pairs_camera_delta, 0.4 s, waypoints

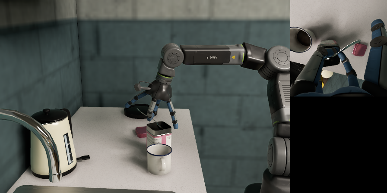R 21 77 1118, -29 88 37, 32 -28 91, 3, tips 0 -9 146, 101 0 140, 0 10 146, -102 0 139. Camera 555, 0 -96 -29

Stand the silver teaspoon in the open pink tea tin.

position x=+31 y=+12 z=-7 rotation rx=-0.1 ry=+0.0 rz=+0.0 grip=-3 thumb thumb_x=+0 thumb_y=+3 thumb_z=-1 index index_x=+0 index_y=+0 index_z=+0 middle middle_x=+0 middle_y=-5 middle_z=-3 ring ring_x=+0 ring_y=+0 ring_z=+0
